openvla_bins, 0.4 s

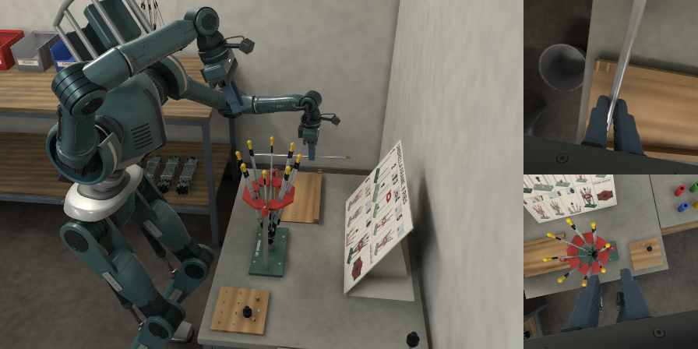R -58 -165 1270, 35 80 49, -13 56 -82, 24. L 178 -66 1904, 6 85 52, -18 53 -83, 9. Base. Camera 1149, -2 -82 -58

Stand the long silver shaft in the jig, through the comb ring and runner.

128 128 128 128 128 128 56 115 93 49 70 196 122 0 128 128 128
